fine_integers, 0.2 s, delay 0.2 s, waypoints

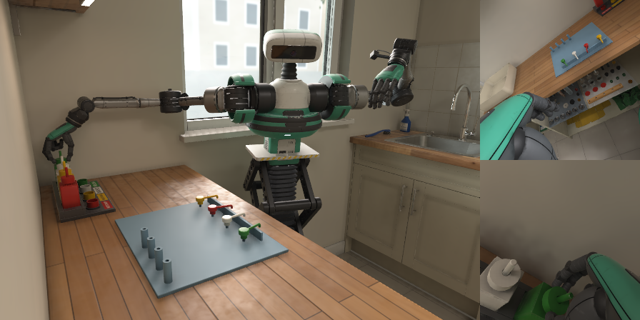R 11 -882 130, -1 -1 -100, 23 -97 1, 31, tips 15 24 124, 24 69 125, 6 71 125, -10 40 63, -21 40 56. L 298 236 337, 0 0 -100, -46 89 0, 96, tips 15 12 123, 21 -106 124, 4 -106 125, -13 -107 122, -28 -104 102. Base. Camera 1295 -510 438, -94 23 -26, 24 97 0
1052,-88221,13013,31137,3646,-114,3135,1472,2390,12418,2372,6938,12545,594,7114,12545,-999,4013,6261,-2087,3959,5609,29797,23622,33745,7477,-30493,21,9600,1507,1200,12308,2108,-10566,12423,400,-10620,12530,-1252,-10690,12154,-2813,-10438,10221,0,0,0

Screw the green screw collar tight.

1184,-88203,12977,30226,-8270,125,1653,1572,3690,12118,2349,6327,12437,594,6513,12345,-995,4013,5863,-2093,4015,5279,29904,23652,33747,7509,-30465,3,9600,1507,1200,12308,2108,-10566,12423,400,-10620,12530,-1252,-10690,12154,-2813,-10438,10221,12,32,-5
